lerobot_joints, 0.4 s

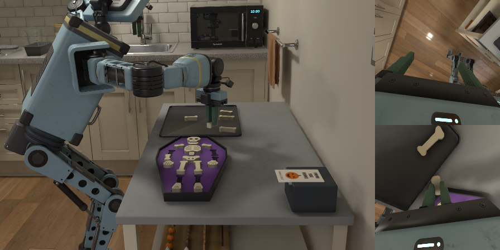R joints 124 75 -93 109 -90 89 6, 464 -416 68, 0 0 -100, 48 -88 0, 13. L joints 36 119 19 106 125 -102 24, 376 440 321, 0 0 -100, 0 -100 0, 110. Torso joints 326. Base. Camera -89 -1840 555, 29 91 -31, 95 -31 -3
{"right_j1.pos": 124.4, "right_j2.pos": 74.8, "right_j3.pos": -92.5, "right_j4.pos": 109.2, "right_j5.pos": -89.7, "right_j6.pos": 89.0, "right_j7.pos": 5.5, "right_grip.pos": 12, "left_j1.pos": 36.4, "left_j2.pos": 119.2, "left_j3.pos": 19.1, "left_j4.pos": 106.0, "left_j5.pos": 125.1, "left_j6.pos": -101.6, "left_j7.pos": 23.8, "left_grip.pos": 100, "t1.pos": 325.7, "forward.pos": 0.0, "left.pos": 0.0, "turn_left.pos": 0.0}

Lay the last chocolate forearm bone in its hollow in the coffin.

{"right_j1.pos": 122.4, "right_j2.pos": 86.2, "right_j3.pos": -90.3, "right_j4.pos": 105.0, "right_j5.pos": -90.3, "right_j6.pos": 89.6, "right_j7.pos": -23.1, "right_grip.pos": 8, "left_j1.pos": 36.4, "left_j2.pos": 119.2, "left_j3.pos": 19.1, "left_j4.pos": 106.0, "left_j5.pos": 125.1, "left_j6.pos": -101.6, "left_j7.pos": 23.8, "left_grip.pos": 100, "t1.pos": 325.7, "forward.pos": 0.0, "left.pos": -0.2, "turn_left.pos": 0.0}
